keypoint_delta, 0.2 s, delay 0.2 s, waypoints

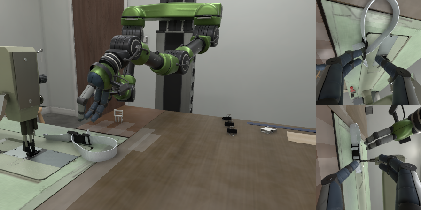R -209 191 757, -3 10 -99, -2 -99 -10, 47, tips 0 -33 145, 12 32 146, -12 32 146. L -195 192 627, -36 92 -15, -26 -25 -93, 30, tips 0 24 146, 12 -23 147, -12 -23 147. Camera 280, 1 24 97, 100 -3 0

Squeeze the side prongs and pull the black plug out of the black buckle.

R500501500500505500500496499t500500500i500500500m500500500 L498518499499499496502501504t500500500i500500500m500500500
